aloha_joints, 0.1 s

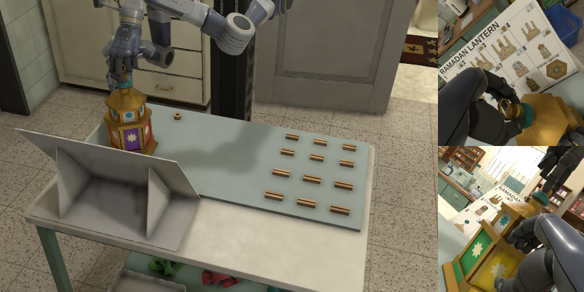R joints 69 6 -60 113 62 -53 -49, 510 -123 969, 57 40 -71, 58 41 70, 52, tips 14 14 124, 21 81 125, 4 81 125, -12 80 122, -27 82 109. L joints -10 92 -62 60 41 -101 63, 583 -83 1111, 0 0 -100, -99 -12 0, 16, tips 17 -32 123, 24 -64 125, 6 -63 124, -10 -40 63, -21 -39 57. Torso joints 570. Base. Camera 1598 583 1813, -73 -27 -63, -35 94 1
[-0.173, 1.603, -1.089, 1.040, 0.709, -1.756, 1.095, 0.17, 0.017, -0.032, 0.123, 0.024, -0.064, 0.125, 0.006, -0.063, 0.124, -0.010, -0.040, 0.063, -0.021, -0.039, 0.057, 1.202, 0.106, -1.044, 1.964, 1.075, -0.925, -0.857, 0.54, 0.014, 0.014, 0.124, 0.021, 0.081, 0.125, 0.004, 0.081, 0.125, -0.012, 0.080, 0.122, -0.027, 0.082, 0.109, 0.570, 0.000, 0.000, 0.000]

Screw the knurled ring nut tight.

[-0.100, 1.588, -1.073, 1.102, 0.789, -1.654, 0.906, 0.01, 0.018, -0.057, 0.113, 0.022, -0.051, 0.121, 0.005, -0.052, 0.119, -0.010, -0.040, 0.060, -0.020, -0.039, 0.055, 1.202, 0.097, -1.046, 1.944, 1.079, -0.920, -0.875, 0.52, 0.015, 0.014, 0.124, 0.021, 0.079, 0.125, 0.004, 0.079, 0.125, -0.012, 0.080, 0.122, -0.027, 0.082, 0.109, 0.570, 0.000, 0.000, 0.000]
